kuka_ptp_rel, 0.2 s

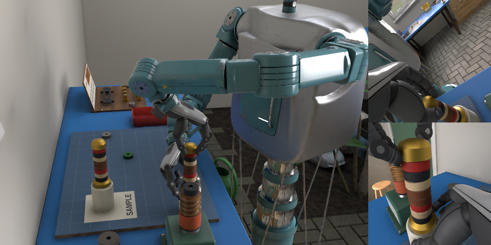R joints 36 3 -52 89 32 -48 53, 452 156 79, -19 69 -70, 96 28 1, 34, tips 16 12 124, 16 78 125, 7 45 63. L joints 102 21 -104 68 125 -110 -137, 450 167 208, -1 0 -100, 100 -9 -1, 21, tips 14 -29 123, 24 -60 124, 7 -71 126. Torso joints 359. Base. Camera 868 946 696, -41 -81 -42, -89 45 1

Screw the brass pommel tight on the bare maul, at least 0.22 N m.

R: PTP_REL {A1 0.18, A2 -0.16, A3 0.00, A4 -0.12, A5 -0.01, A6 -0.15, A7 0.05}
R: GRIP(19.8)
L: PTP_REL {A1 1.42, A2 -2.11, A3 -2.55, A4 -0.07, A5 -1.38, A6 -1.52, A7 -7.47}
L: GRIP(0.0)
L: SET_thumb({thumb_x 1.3, thumb_y -1.9, thumb_z 0.3})
L: SET_index({index_x -0.2, index_y 1.4, index_z 0.1})
L: SET_middle({middle_x -0.8, middle_y 2.4, middle_z -0.2})
SET_torso({t1 -1.1})
